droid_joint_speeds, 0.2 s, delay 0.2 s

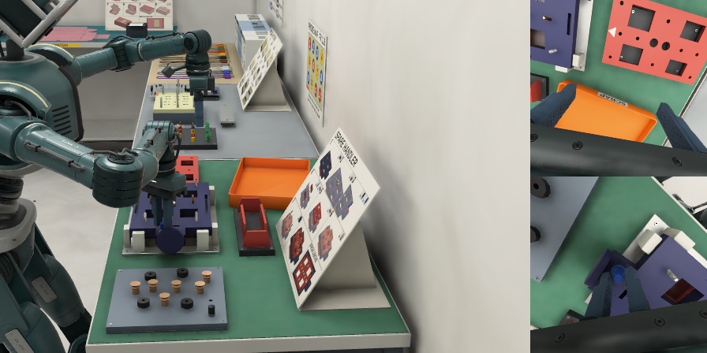R joints 79 43 -88 125 80 -90 32, 352 -129 71, 1 1 -100, -77 64 0, 19. L joints 92 62 -77 105 94 -103 44, 440 308 198, 1 -1 -100, -2 100 -1, 110. Torso joints 426. Base. Camera 427 -1732 763, 9 94 -34, 100 -9 2

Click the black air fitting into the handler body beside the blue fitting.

[0.07, 0.00, 0.07, 0.02, 0.11, -0.07, 0.01, 0.78, 0.00, 0.00, 0.00, 0.00, 0.00, 0.00, 0.00, 0.00, 0.000, 0.000, 0.000, 0.00]
